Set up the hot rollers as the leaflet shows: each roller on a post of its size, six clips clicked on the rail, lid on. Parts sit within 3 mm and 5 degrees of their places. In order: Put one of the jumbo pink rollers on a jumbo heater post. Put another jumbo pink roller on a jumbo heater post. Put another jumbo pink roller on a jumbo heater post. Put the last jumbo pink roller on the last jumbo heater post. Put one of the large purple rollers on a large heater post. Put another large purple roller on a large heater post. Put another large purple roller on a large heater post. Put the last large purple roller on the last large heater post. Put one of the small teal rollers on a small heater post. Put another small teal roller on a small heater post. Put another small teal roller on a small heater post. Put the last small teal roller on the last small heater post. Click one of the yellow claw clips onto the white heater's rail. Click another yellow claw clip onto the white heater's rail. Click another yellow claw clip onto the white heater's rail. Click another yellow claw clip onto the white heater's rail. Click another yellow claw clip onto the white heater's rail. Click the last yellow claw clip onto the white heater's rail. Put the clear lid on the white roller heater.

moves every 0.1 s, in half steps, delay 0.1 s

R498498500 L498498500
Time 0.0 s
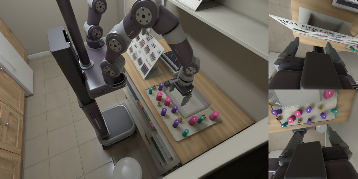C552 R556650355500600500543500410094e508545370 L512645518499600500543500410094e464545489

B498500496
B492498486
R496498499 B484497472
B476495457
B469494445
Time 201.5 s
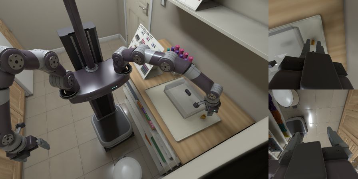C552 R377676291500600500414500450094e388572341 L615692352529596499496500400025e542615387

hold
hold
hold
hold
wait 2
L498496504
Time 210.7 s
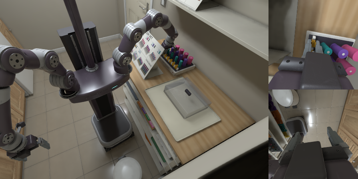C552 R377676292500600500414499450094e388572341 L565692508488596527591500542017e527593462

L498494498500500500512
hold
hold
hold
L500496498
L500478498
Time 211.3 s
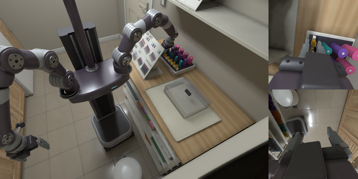C552 R377676291500600500414500450094e388572341 L565691508488596527591500542029e527592462

L498456498
L498436492500502500500
L501428482500508500500
L509444454502518500500
L514468425504528502534
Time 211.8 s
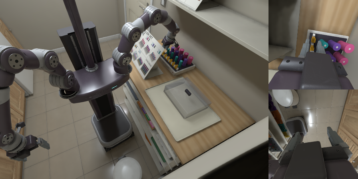C552 R377676292500600500414500450094e388572341 L566678505489596528593500538029e523584456

L519486407506536502500
L522494403506538502500
L520500401504538502500
Re500502500 L520500401504538500500e497478450
L522500399504540500500
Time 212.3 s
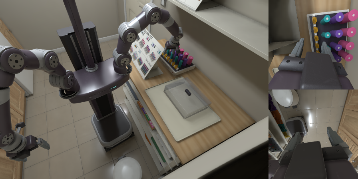C552 R377676291500600500414499450094e388572341 L571675481498594535600500506063e520577441

L524500399504540500500
L522500401504538500500
L520500401504538500500
L522500399502538498500
L522500399502538498500
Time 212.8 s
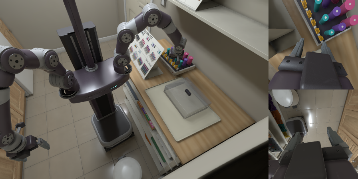C552 R377676291500600500414500450094e388572341 L577675455511592538596501471063e519575428

L524500399502540498500
L524500399504540496500
L524500397504540496500
L524498397502540496500
L522500399502538496500
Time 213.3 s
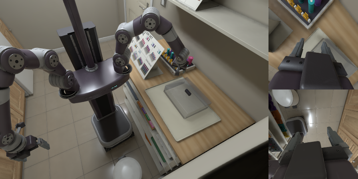C552 R377676291500600500414500450094e388572341 L583675428527589536580501440063e518575417

L522500397502540496500
L522500397502540496500
L522500399502538496500
L522506405500536496500
L519514415500532496500
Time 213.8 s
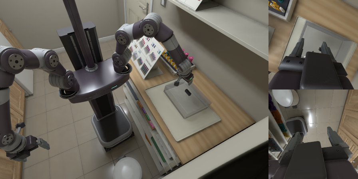C552 R377676291500600500414500450094e388572341 L589675401540587527554501416063e518578407

L513520441500524496500
L506520468498514498500
L503514488
L500508498
hold
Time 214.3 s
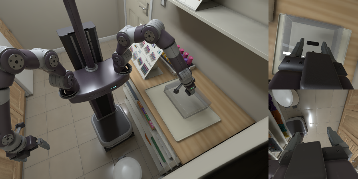C552 R377676291500600500414500450094e388572341 L591680390545587521542500409063e520582403

L500500500
hold
hold
hold
hold
L500498504
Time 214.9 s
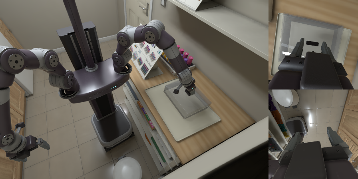C552 R377676291500600500414500450094e388572341 L591680390545587520542500409063e520582403

L500498506
hold
hold
hold
L498510502
L498522502
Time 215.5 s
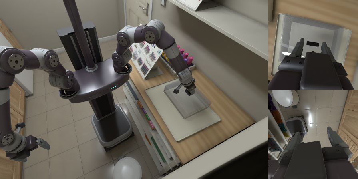C552 R377676291500600500414500450094e388572341 L591680391546587520542500409063e521582403

L500528502
L500526502
L498516502
hold
hold
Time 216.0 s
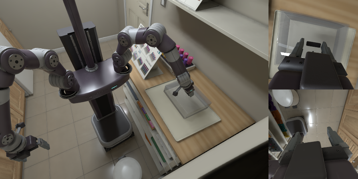C552 R377676291500600500414500450094e388572341 L591686391545587521542500409063e523585402

L498498502500500500460
L500498500500500500460
L500500502500500500460
L500500502500500500490
L500500502500500500490
